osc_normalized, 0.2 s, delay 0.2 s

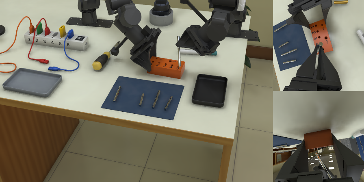R 371 19 20, 9 72 -69, -99 13 1, 60. L 386 118 121, -6 -59 -81, -78 53 -33, 6. Camera 1526 219 776, -78 -17 -60, -20 98 -2

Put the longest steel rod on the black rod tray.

[0.000, 0.000, 0.000, 0.000, 0.000, 0.000, -0.32, 0.054, 0.100, -0.062, 0.162, -0.227, -0.124, 1.00]
